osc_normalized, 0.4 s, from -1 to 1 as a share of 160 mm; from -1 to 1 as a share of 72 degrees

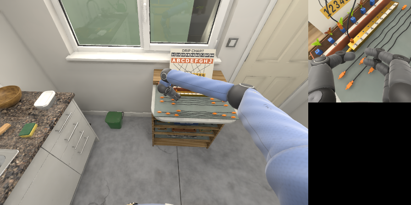R 975 -158 939, 57 -42 -71, -75 -62 -24, 21, tips 0 -22 159, 15 21 160, -15 21 160. Base. Camera 139 -3 1713, 68 2 -73, 2 -100 0

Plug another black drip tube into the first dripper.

[-0.148, -0.005, 0.066, 0.264, 0.174, -0.236, 0.73, 0.000, 0.000, 0.000, 0.000, 0.000, 0.000, 0.000, 0.000, 0.000, 0.000, 0.000, 0.000]
